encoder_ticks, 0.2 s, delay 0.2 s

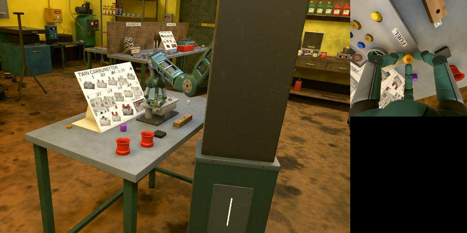R joints -47 28 81 -26 -79 -140, 458 335 112, 0 0 -100, -100 -8 0, 27, tips 0 -23 152, 19 11 152, -19 11 152. Torso joints 816. Base. Camera -865 132 545, 94 7 -35, 10 -99 7
1514,2370,2974,1749,1147,461,27,0,-23,152,19,11,152,-19,11,152,816,0,0,2048

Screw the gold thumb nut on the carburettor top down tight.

1561,2337,3028,1978,1233,101,30,0,-23,153,20,12,152,-20,11,152,816,0,0,2048
